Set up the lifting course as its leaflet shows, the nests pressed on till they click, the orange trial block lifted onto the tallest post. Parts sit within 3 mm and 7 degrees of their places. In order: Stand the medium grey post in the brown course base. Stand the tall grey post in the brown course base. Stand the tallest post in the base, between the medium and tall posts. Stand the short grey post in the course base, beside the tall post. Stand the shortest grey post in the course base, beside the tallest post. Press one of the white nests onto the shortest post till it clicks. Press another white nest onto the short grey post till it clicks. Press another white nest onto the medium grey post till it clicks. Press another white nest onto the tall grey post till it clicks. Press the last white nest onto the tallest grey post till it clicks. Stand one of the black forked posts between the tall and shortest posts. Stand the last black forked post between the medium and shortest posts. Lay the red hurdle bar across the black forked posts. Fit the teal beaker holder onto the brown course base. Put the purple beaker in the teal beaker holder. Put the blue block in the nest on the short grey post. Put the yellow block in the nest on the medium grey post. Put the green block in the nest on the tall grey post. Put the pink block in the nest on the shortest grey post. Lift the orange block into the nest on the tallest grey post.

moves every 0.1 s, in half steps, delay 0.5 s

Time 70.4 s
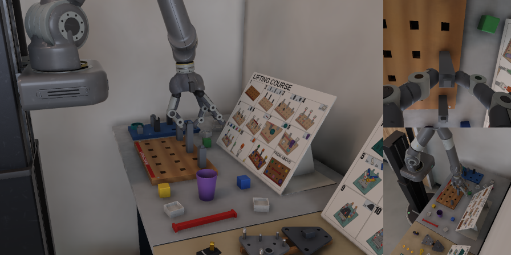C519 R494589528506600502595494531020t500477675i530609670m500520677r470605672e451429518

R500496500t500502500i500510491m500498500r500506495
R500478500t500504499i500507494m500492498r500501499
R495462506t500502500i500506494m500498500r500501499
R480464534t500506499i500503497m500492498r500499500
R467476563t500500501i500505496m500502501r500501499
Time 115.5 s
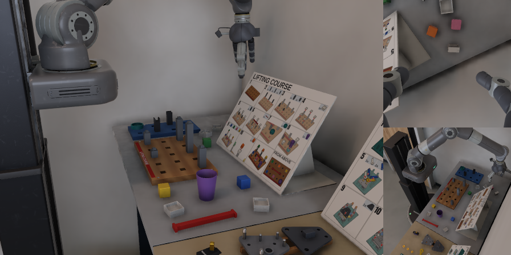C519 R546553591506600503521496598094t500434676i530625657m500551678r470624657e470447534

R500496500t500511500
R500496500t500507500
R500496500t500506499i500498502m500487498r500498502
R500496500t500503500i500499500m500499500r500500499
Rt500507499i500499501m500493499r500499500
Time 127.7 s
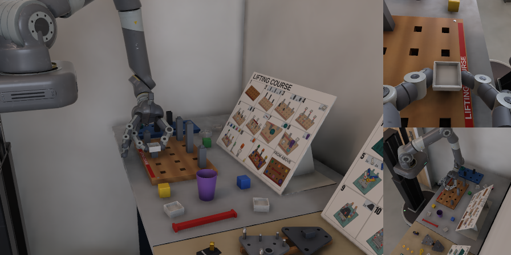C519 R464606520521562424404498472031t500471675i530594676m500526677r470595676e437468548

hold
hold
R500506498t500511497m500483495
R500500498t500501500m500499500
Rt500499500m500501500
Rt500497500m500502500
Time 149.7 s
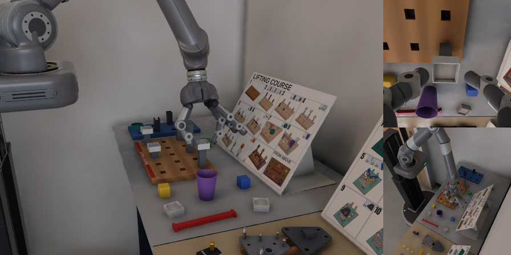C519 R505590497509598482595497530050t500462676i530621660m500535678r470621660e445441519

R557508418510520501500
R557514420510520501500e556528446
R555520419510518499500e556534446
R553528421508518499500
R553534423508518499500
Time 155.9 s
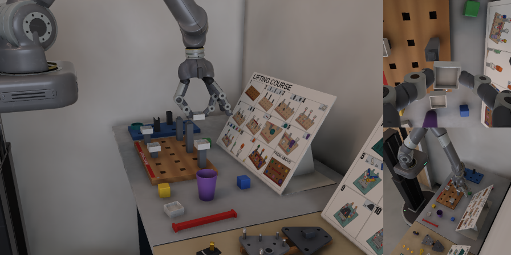C519 R500577527504600501597496523031t500471675i530595676m500525677r470595676e437431514

R475518550502498500500
R487512523
hold
hold
hold
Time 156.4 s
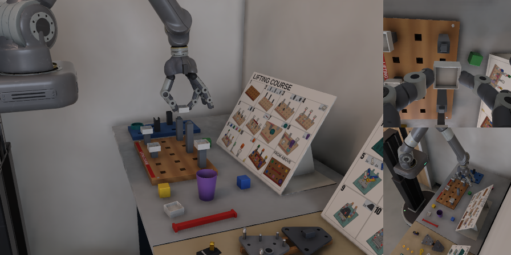C519 R487579552504600501595496532031t500471675i530595676m500525677r470594676e427434524

hold
R500510500
R500522498e504512515
R500524498
R500518500
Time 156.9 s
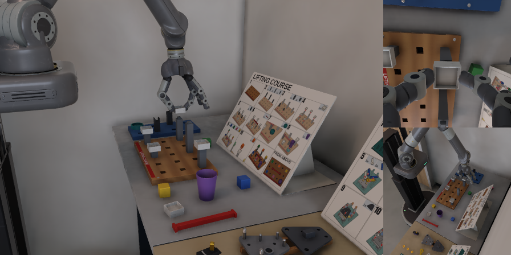C519 R485581557504600502595496532031t500471675i530595676m500525677r470594676e426436527

R500514500
R500512500
R500508500
hold
hold
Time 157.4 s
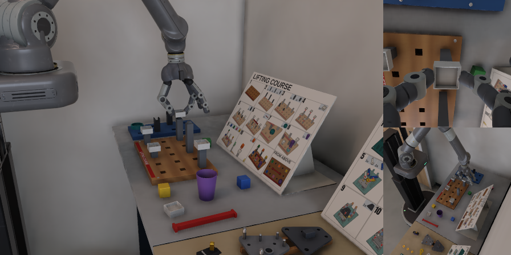C519 R485585557504600502595496532031t500471675i530595676m500525677r470594676e427438529

hold
R500506500
R500510500
R500514500
R500516498
R498518498
R500518498t500525491m500462483
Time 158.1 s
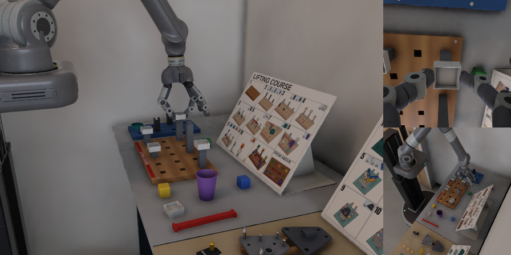C519 R485587557504600502595496532031t500471675i530595676m500525677r470594676e428439530

R500518498
hold
hold
R500510498t500513496m500479493
R500502498t500499500m500499500
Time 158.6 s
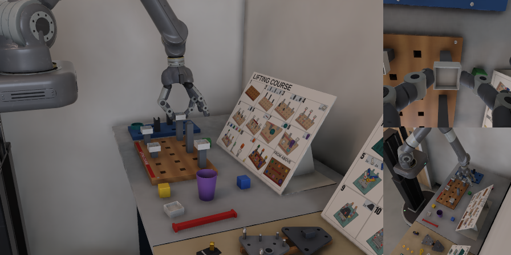C519 R484588557504600502595495532031t500471674i530595676m500526677r470594676e429439530

R500502498t500499500m500501500
Rt500498500m500502500
Rt500497500m500503500
R500502500t500493500i500509496m500507500r500509496
Rt500492501i500519490m500507501r500519490
Rt500495501i500520488r500519489
R500496498500502500500t500498501i500516489r500515490
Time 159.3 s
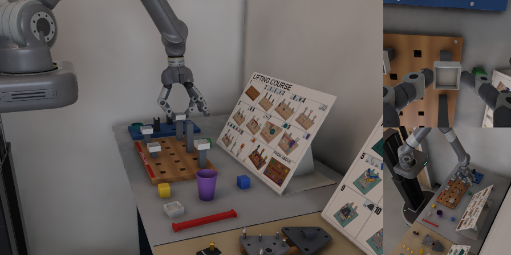C519 R485588557504600502595496532035t500469675i530595676m500528677r470594676e429439530

R501476492500504500500i500512491r500511491
R500456482500508500500i500508493r500509492
R499446454500516500500i500505496r500507494
R500450422500522500500i500502498
R501466401500528500500i500504496
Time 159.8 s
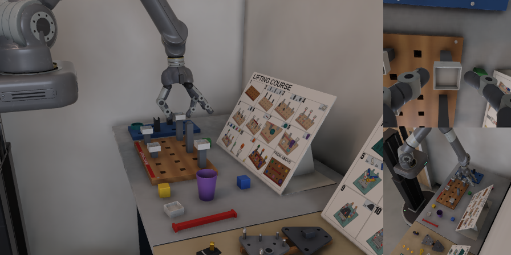C519 R484588557504600502595496532050t500462675i530613666m500535678r470613667e429439530

R501486394500532502500i500503497
R502498392498534502500i500503497
R502506392498536500500i500504496
R501510396498536500500
R501514398498536502500
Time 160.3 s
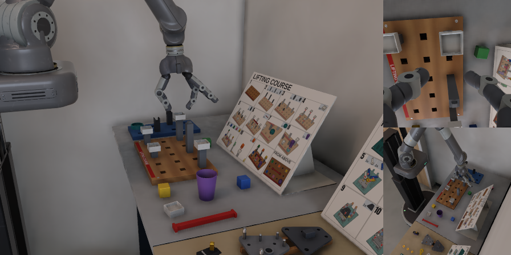C519 R485576544505600502598495518050t500462676i530622659m500536678r470625657e424431522

R503518402500538500500i500503497e526502483
R502520404500538500500e530504483
R500520403498536500500i500503497
R500522403498536500500
R500524403500538500500
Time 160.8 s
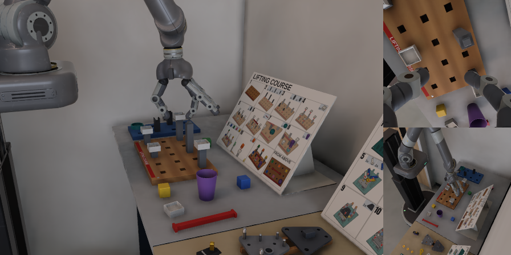C519 R485577514505600500599495484050t500462676i530622660m500536678r470625657e427425511

R500526403500538500500i500503497
R503530400498536500500
R501532398498536500500
R501534398500534500500i500503497
R501536398500532500500
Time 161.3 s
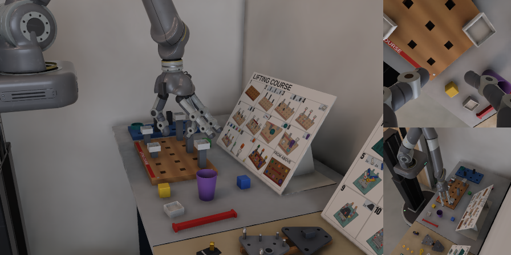C519 R485583488504600498587496450050t500462676i530621660m500536678r470625657e436426504

R501540400500528500500i500503497
R502540410498524500500i500503497
R502538430498518500500i500506494
R499532454500512498500i500507494e531526455
R500518478500506498500e515514473
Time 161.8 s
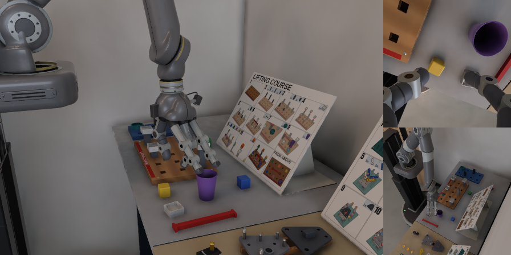C519 R486592460503600497565496424050t500462676i530619662m500536678r470625657e452431491

Ri500505496
R500498500i500502498
Ri500501499
R500502500
R500514500
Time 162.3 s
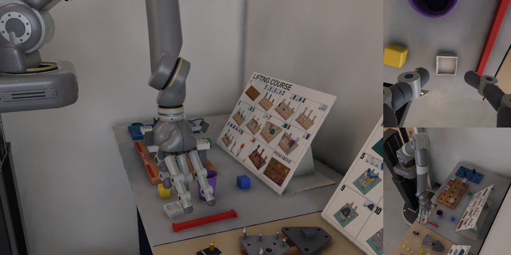C519 R486602440502600497550496413050t500462676i530621661m500536678r470625657e466440474

R500528500
R500536500
R500538500
R500532500
R498522500
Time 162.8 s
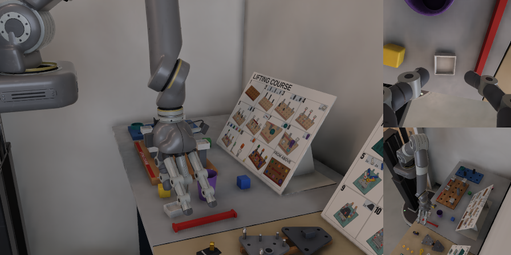C519 R486602440502600497550496413050t500462676i530624657m500536678r470625657e466440473

R500510500
hold
hold
R500502500t500504500m500496500
Rt500511500m500489500
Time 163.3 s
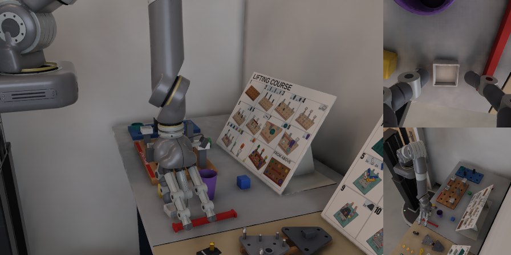C519 R486612440502600497550496414050t500462676i530624657m500536678r470625657e471446464

R500502500t500507499i500498502m500489498r500498502
Rt500502500i500500499m500498500r500500499
Rt500503499m500495499
Rt500515496i500498502m500478493r500498502
Rt500526491i500497503m500463484r500496503
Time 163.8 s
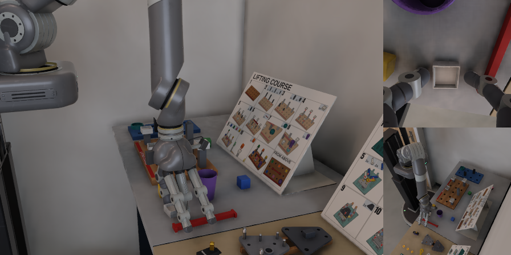C519 R486613440502600497550496413046t500464676i530624657m500534678r470625657e472447461

Rt500530488i500494505m500458479r500494505
Rt500527489i500492506m500461481r500492506
Rt500525491i500492506m500462483r500492506
R500498500500498500500t500523492i500494504m500465485r500493505
R502482502500496500500t500522492i500494504m500466485r500493504
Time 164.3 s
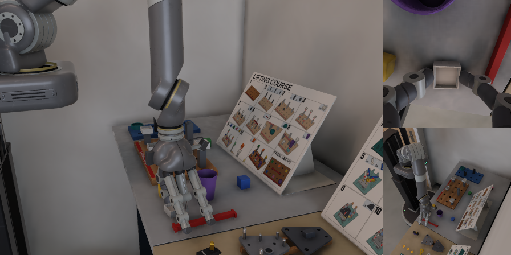C519 R486613440502600497550496413032t500470675i530620661m500526677r470620661e472447460

R501464510500494500500i500495503m500467486r500495503
R503448532498486500500t500521492i500495503r500495503
R504438557498476500500t500521493i500496503m500468487r500494503
R507436581500464502500i500496502
R510440598500456502500i500498501r500496502
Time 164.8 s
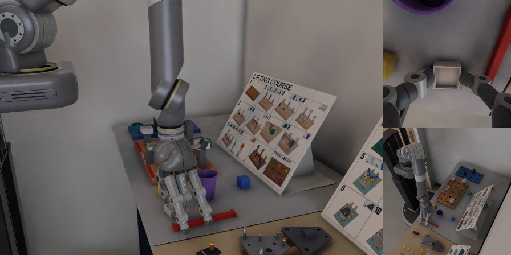C519 R486612440502600497551496414031t500471675i530610669m500526677r470610669e472447460

R510446608500450502500i500501499r500496502
R510450612500444502500i500498501m500469487r500496502
R510454612500442500500t500520493
R510458612500442500500
R512462614500442502500i500498501r500498501
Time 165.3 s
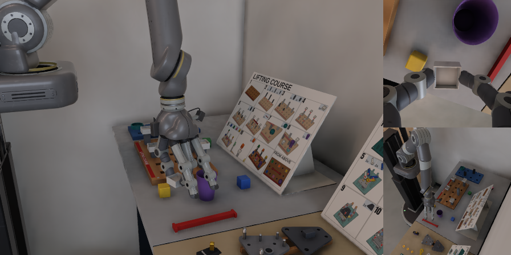C519 R487597454503600497569496428031t500471675i530603673m500526677r470601674e462437480

R514464616500442502500
R511468618500444500500
R511470618502448500500e466498535
R512474614502454500500
R510482608500462500500
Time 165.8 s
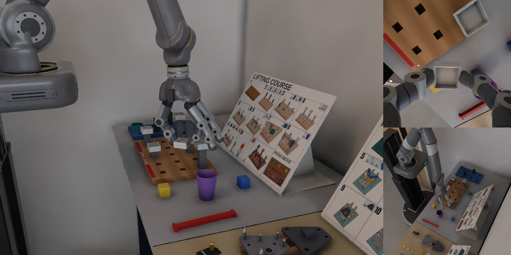C519 R490584485504600499596495473031t500471675i530601674m500526677r470597676e444428498

R507496583500474500500
R506506555502484500500
R503508526
R501502506
R500498500500500500500
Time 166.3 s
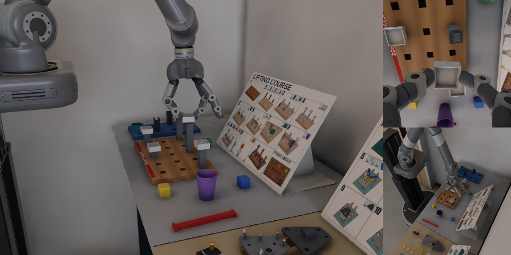C519 R493575517504600500597496522031t500471675i530600674m500526677r470596676e433427509

hold
hold
R500512498
R498520498
R500522498
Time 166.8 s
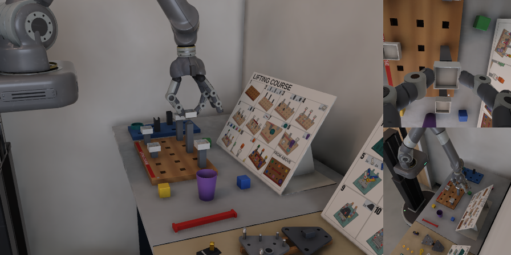C519 R494576528504600501595496532031t500471675i530600674m500526677r470596676e432429514

R500518500
R500516500
R500514500
hold
hold
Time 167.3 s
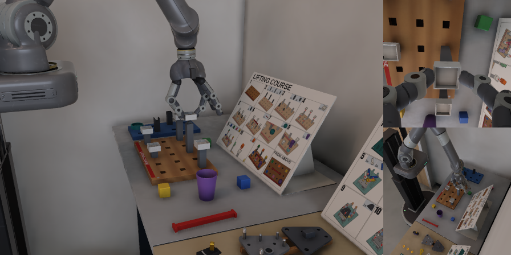C519 R494579527504600501595496532031t500471675i530600674m500526677r470596676e434430514

hold
hold
R500506500
R500510500
R500514500
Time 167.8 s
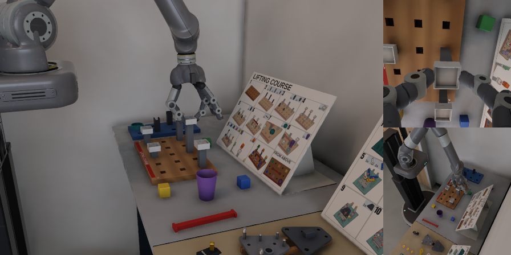C519 R494582527504600501595496532031t500471675i530600674m500526677r470596676e436432516

R500516500
R500518500
R500518500t500521493i500499500m500467487
Rt500522493m500466486
Rt500523492i500498501m500465485
Ri500497501
hold
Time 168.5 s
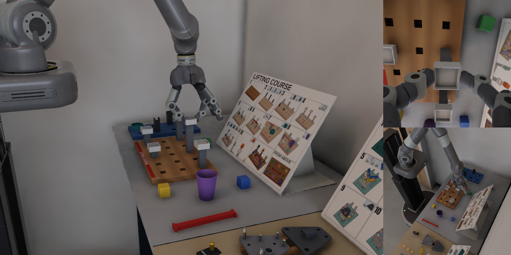C519 R494583527504600501595496532031t500471675i530600674m500526677r470596676e437432516

Rt500517495m500473490
R500510500t500506499i500502500m500490498
R500502500t500499500i500502499m500500501
R500502500t500498500m500501500
Rt500497500m500502500
Rt500496500i500501500m500503500
Rt500492500i500513493m500508500r500514492
Rt500494500i500518489r500517490
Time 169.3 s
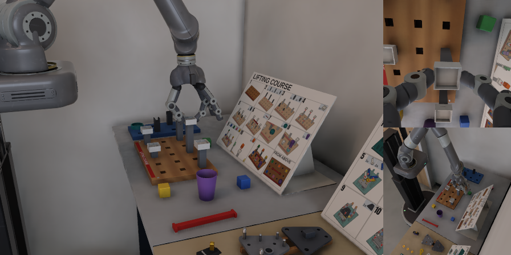C519 R494583527504600501595496532033t500471675i530598675m500527677r470596676e437432516

Ri500520487m500505500r500518489
Ri500514489r500516489
Ri500509493r500512491
R500498500t500503500i500506495m500496500r500508493
R498486504500490500500t500504501r500504496
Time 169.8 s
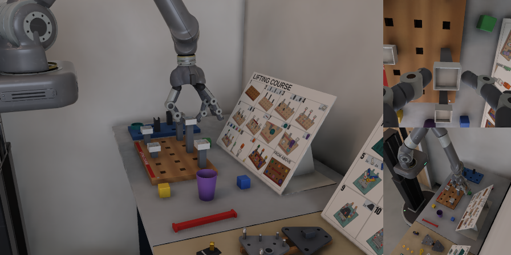C519 R494583527504600501595496532045t500464675i530605672m500533678r470602673e437432516

R495474508500480500500m500496500
R491472513500474500500t500504500m500496500
R486476521500470500500t500501500m500499500
R483478530500462500500t500508498i500498502m500489497r500502498
R478480536500452500500t500503500i500499500m500498500r500504496
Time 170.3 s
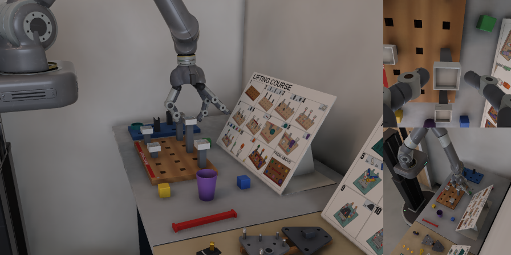C519 R494583528504600501594496533048t500463675i530624657m500534678r470622659e436432516

R476486538500446500500t500507499i500498501m500490498r500503497
R476490540500444500500t500499501i500501499m500503502r500505495
R478494540500444500500i500503497r500505496
R478496538500444502500i500503497
R478498536502444502500i500505496e502500500
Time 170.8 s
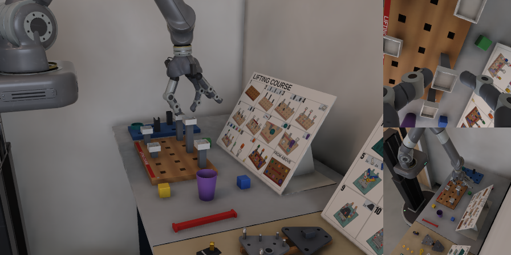C519 R491575534504600502580495560034t500469675i530624658m500526676r470619662e432428512

R480498534502444500500r500504496e502502500
R478500534500444500500i500505496
R478502534500442500500i500504496r500503497
R480504534502442500500i500502498r500504496
R482504534502444500500
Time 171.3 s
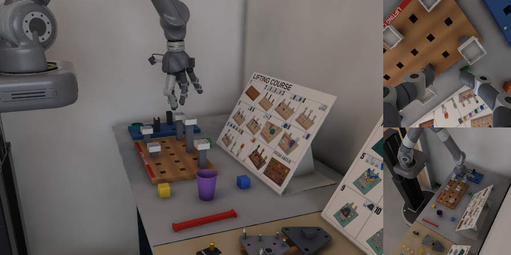C519 R484573544502600504536496593035t500470676i530619662m500528678r470622660e431426509

R480504532500444500500
R480504532500444500500r500503497
R480506534500444500500
R480508532500444502500
R480508532502444502500
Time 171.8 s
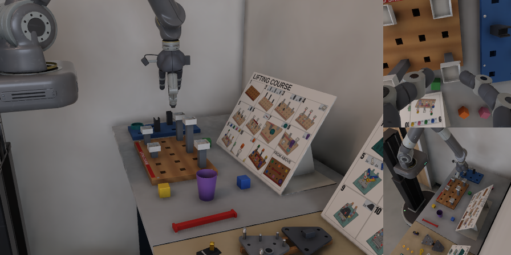C519 R478574554500600505481495598035t500469676i530624657m500528678r470622660e432427509

R480508534502444500500r500503497
R478512534500444500500
R480514536500444500500e510516519
R480516536500444500500r500503497e510518521
R478516536502442500500e512520519
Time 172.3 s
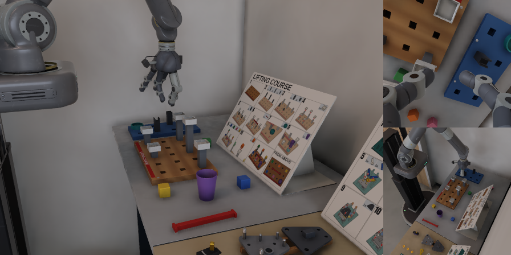C519 R473575563496600504433495574035t500469676i530625657m500528678r470621660e436429511

R476520536502442502500r500503497
R478524538500444500500r500503497
R480532538500448500500r500503497
R478538534500452500500r500503497
R485538523500462500500
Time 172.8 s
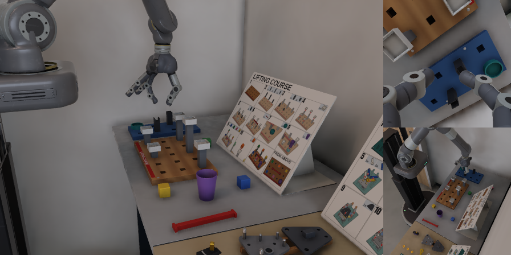C519 R467579573495600501404495527035t500469676i530625657m500528678r470619662e440434515

R493532511502472500500r500505496
R498518504502486500500r500506495
Rr500505496
Rr500505496
Rr500505496
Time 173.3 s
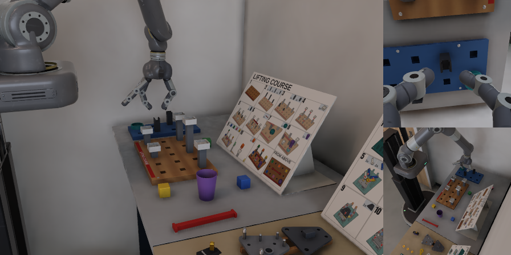C519 R461588582494600498403494477035t500469676i530625657m500528678r470616664e444442522

R500502500500500500500r500505496
R500514500
R500528500
R500538500
R500540500r500502498
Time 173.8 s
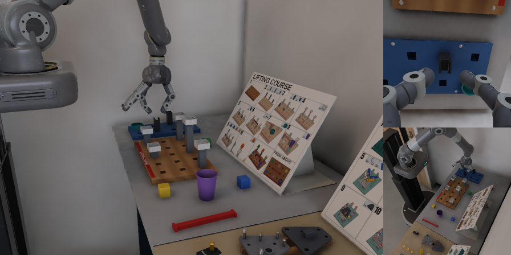C519 R460591583494600498405494468035t500469676i530625657m500528678r470621661e446445525

R500532500
R500522498
R500510498
R500504498r500503497
hold
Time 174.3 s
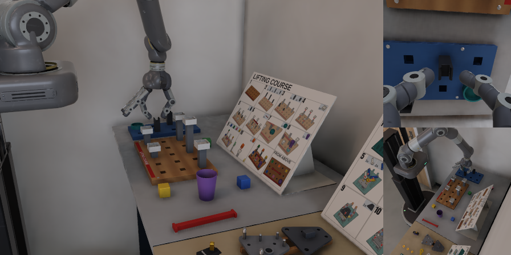C519 R460598583494600498405494468035t500469676i530625657m500528678r470623659e448449527

hold
R500500500t500504500m500495500r500502498
R500502500t500512500m500489500
Rt500507498i500498502m500489497r500501499
Rt500502500i500500499m500497500r500503497
R500500500t500502499i500500499m500497499
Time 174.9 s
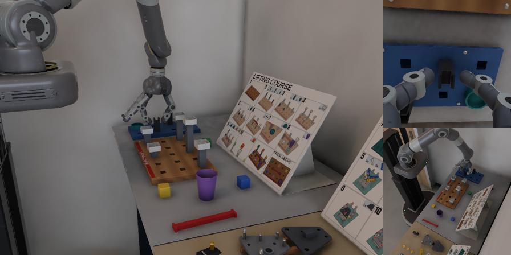C519 R460602583494600498405494468035t500469676i530625657m500528678r470622659e449452529

Rt500514496i500497503m500481493r500501499
Rt500524490i500495504m500465482r500497502
Rt500529486i500492506m500459476r500494505
Rt500527487i500492506m500460477r500493505
Ri500492506m500461478r500495504
